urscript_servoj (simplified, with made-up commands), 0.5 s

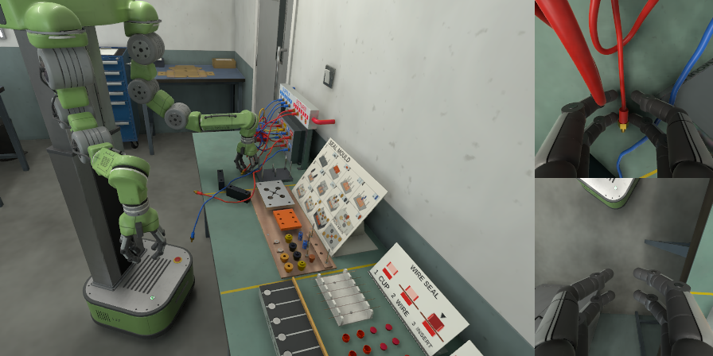R joints 35 -26 85 46 49 -133 -20, 405 -421 122, 0 0 -100, 82 57 0, 27, tips 18 -21 147, 18 21 146, -18 22 146, -18 -21 146. L joints 12 -12 51 58 39 -121 -162, 474 290 14, -2 4 -100, 98 -20 -3, 18, tips 19 17 146, 18 -17 147, -18 -16 146, -18 14 145. Torso joints 749. Base. Camera 837 -938 756, -17 83 -52, 97 24 6
right: servoj([0.6045, -0.4477, 1.4820, 0.8037, 0.8614, -2.3279, -0.3496])
right: rq_move(201)
right: set_thumb([0.018, -0.021, 0.147])
right: set_index([0.018, 0.021, 0.146])
right: set_middle([-0.018, 0.022, 0.146])
right: set_ring([-0.018, -0.021, 0.146])
left: servoj([0.2058, -0.2061, 0.8889, 1.0152, 0.6853, -2.1172, -2.8270])
left: rq_move(219)
left: set_thumb([0.019, 0.017, 0.146])
left: set_index([0.018, -0.017, 0.147])
left: set_middle([-0.018, -0.016, 0.146])
left: set_ring([-0.018, 0.014, 0.145])
set_torso([0.749])
set_base([0.000, 0.000, 0.0000])

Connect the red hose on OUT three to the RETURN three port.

right: servoj([0.6034, -0.4466, 1.4826, 0.8023, 0.8615, -2.3289, -0.3480])
right: rq_move(202)
right: set_thumb([0.018, -0.022, 0.147])
right: set_index([0.018, 0.022, 0.146])
right: set_middle([-0.018, 0.022, 0.147])
right: set_ring([-0.018, -0.022, 0.147])
left: servoj([0.2037, -0.2041, 0.8835, 1.0128, 0.6794, -2.1126, -2.8280])
left: rq_move(255)
left: set_thumb([0.019, 0.008, 0.147])
left: set_index([0.018, -0.008, 0.147])
left: set_middle([-0.018, -0.012, 0.147])
left: set_ring([-0.018, 0.014, 0.146])
set_base([0.000, 0.000, -0.0003])
